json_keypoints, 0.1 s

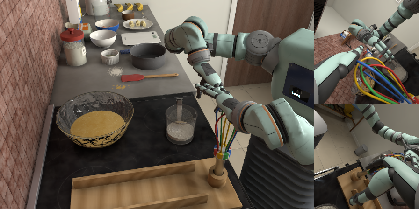R 412 -154 195, 12 5 -99, 10 99 6, 74, tips 13 -4 104, 18 83 106, 3 82 105. L 494 -58 235, -9 -45 -89, 15 88 -46, 25, tips 45 -88 62, 23 -122 80, 3 -130 85. Base. Camera 927 267 657, -49 -64 -59, -79 61 0
{"right": {"points": [398.4, -159.5, 313.6, 407.8, -200.3, 191.7, 417.1, -106.9, 197.4], "thumb": [13.0, -4.0, 104.4], "index": [17.7, 83.0, 105.6], "middle": [3.3, 82.3, 105.0]}, "left": {"points": [504.5, -4.2, 341.5, 497.2, -38.3, 224.4, 490.5, -78.2, 245.3], "thumb": [44.8, -87.8, 61.8], "index": [22.7, -122.0, 79.9], "middle": [3.2, -129.7, 85.1]}, "base": [0.0, 0.0, 0.000]}

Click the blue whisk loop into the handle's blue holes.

{"right": {"points": [400.5, -159.6, 313.5, 409.7, -200.3, 191.5, 418.9, -106.9, 197.3], "thumb": [13.2, -3.9, 104.5], "index": [17.6, 82.9, 105.6], "middle": [3.3, 82.5, 105.0]}, "left": {"points": [507.1, -4.3, 326.2, 500.9, -40.3, 209.6, 493.9, -80.0, 231.2], "thumb": [45.2, -87.8, 62.8], "index": [22.5, -122.0, 80.6], "middle": [3.2, -130.9, 84.1]}, "base": [0.1, 0.0, 0.000]}
